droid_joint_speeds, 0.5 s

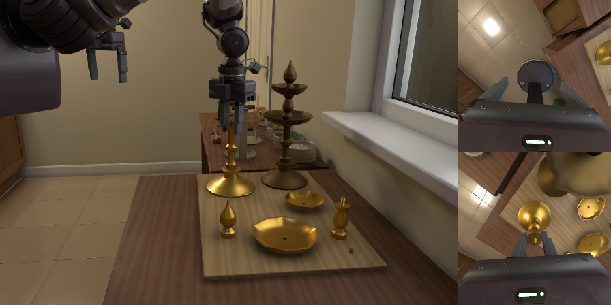R joints -42 123 34 112 -68 17 141, 439 -328 177, 0 0 -100, -7 -100 0, 29. L joints 159 9 -135 122 -30 45 -161, 373 43 285, 0 0 -100, 0 -100 0, 110. Torso joints 732. Base. Camera -330 -824 409, 80 52 -31, 55 -84 1

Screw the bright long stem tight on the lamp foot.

[0.01, 0.00, 0.00, 0.01, 0.00, 0.00, 0.01, 0.59, 0.01, 0.01, 0.00, 0.01, 0.00, 0.00, 0.00, 0.00, 0.000, 0.000, 0.000, 0.000]
